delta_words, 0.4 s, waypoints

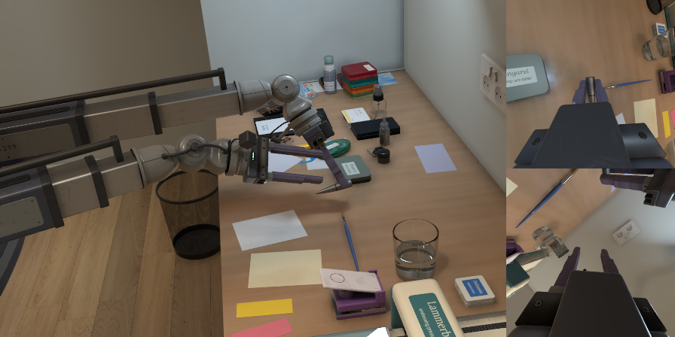R 50 596 1082, 94 30 13, 12 -67 73, 40. L 113 715 1218, 45 80 -39, -3 -42 -91, 16. Camera 769, -6 48 88, 99 12 0

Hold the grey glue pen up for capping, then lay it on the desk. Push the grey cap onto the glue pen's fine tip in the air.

R right 0 L left 18 down 11 away 6 tipaway 16 ccw 3 tipright 3 close 16
